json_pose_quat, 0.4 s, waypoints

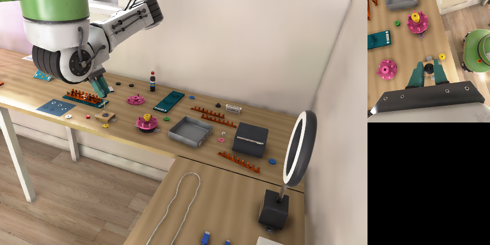R 608 261 128, 14 -51 -85, -96 -26 0, 26. Base. Camera 7 -635 684, 66 51 -55, 64 -76 7
{"arm": {"position": [0.608, 0.261, 0.128], "rotation": [0.167, 0.764, -0.584, 0.218], "gripper": 0.026}, "base": [0.000, 0.000, 0.000]}

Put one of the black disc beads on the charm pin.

{"arm": {"position": [0.607, 0.261, 0.088], "rotation": [0.167, 0.764, -0.583, 0.218], "gripper": 0.000}, "base": [0.000, 0.000, -0.001]}
